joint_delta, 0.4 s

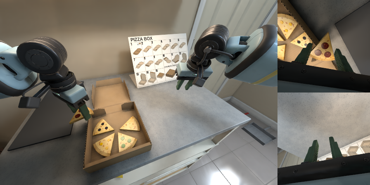R joints 133 37 -84 96 -95 92 -122, 593 -182 104, 31 1 -95, -1 100 1, 30. L joints 130 52 -79 118 102 -102 42, 441 230 81, 0 0 -100, 44 90 0, 61. Torso joints 330. Base. Head 3 39. Camera 224 4 361, 78 4 -63, 5 -100 0

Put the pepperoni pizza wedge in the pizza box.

R501500500500500500500500 L515394478461498525743494 B500500500 E500500
